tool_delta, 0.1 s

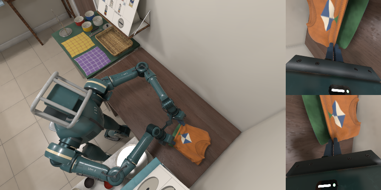R 136 1053 220, 60 78 -18, 67 -62 -41, 5. L 212 1056 345, 51 78 -36, -67 62 40, 4. Base. Camera 1143, -5 88 48, 100 5 0

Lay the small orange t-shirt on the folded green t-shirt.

R500490502502500500495 L500510502498500500496 B500500500
